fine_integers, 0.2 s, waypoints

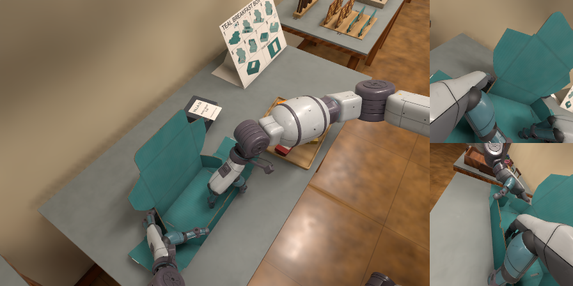R 672 145 29, -9 -11 -99, 34 93 -13, 64, tips 23 2 153, 20 118 154, 9 54 91. L 718 313 54, 12 -90 -42, -94 -24 23, 119, tips 25 39 136, 30 -152 138, 6 -154 138. Base. Camera 375 533 942, 42 -45 -79, -73 -68 1
67226,14546,2933,-5463,-30155,1871,6393,2265,182,15338,2015,11797,15399,850,5433,9115,71787,31285,5419,17685,-11778,9039,11900,2543,3899,13626,3040,-15245,13754,598,-15372,13813,0,0,0

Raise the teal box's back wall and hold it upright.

67157,14329,1800,-5434,-29982,2532,6312,2165,220,15335,2168,11601,15503,854,5437,9054,71893,31117,4649,17687,-11865,9082,11900,1698,3625,13741,2984,-15134,13762,581,-15330,13829,0,-19,-8
